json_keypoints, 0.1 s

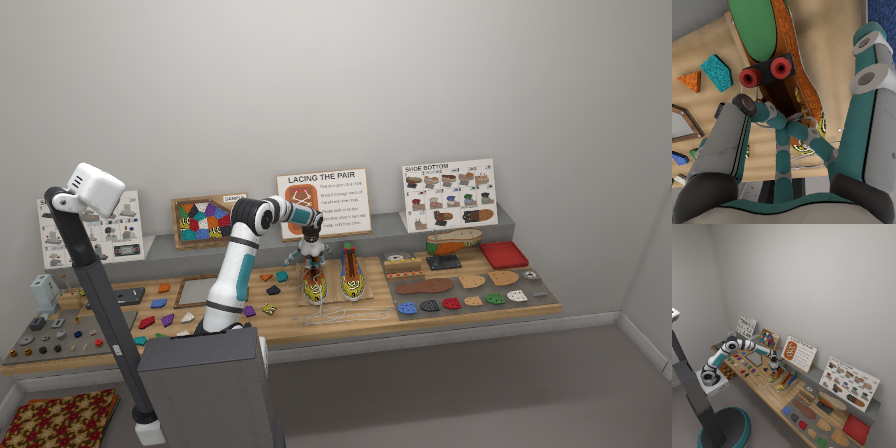R 617 -273 119, 17 8 -98, -93 -31 -18, 1, tips 0 -10 133, 101 -33 138, 7 9 133, -4 3 134, -101 -33 138. Base. Camera -833 -279 1203, 85 -6 -53, -10 -99 -5
{"arm": {"points": [596.7, -282.3, 237.1, 626.8, -269.6, 121.1, 606.7, -276.2, 117.2], "thumb": [0.0, -9.5, 132.7], "index": [100.9, -32.5, 138.4], "middle": [7.3, 9.1, 132.9], "ring": [-3.9, 3.2, 134.2], "little": [-101.2, -32.7, 138.2]}, "base": [0.0, 0.0, 0.000]}

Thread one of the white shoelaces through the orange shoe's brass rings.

{"arm": {"points": [597.7, -278.0, 236.2, 628.0, -271.8, 119.9, 609.1, -277.2, 116.4], "thumb": [0.0, -7.2, 130.6], "index": [101.0, -32.6, 138.2], "middle": [5.3, 7.8, 131.5], "ring": [-0.8, 2.0, 132.7], "little": [-101.1, -32.5, 138.8]}}
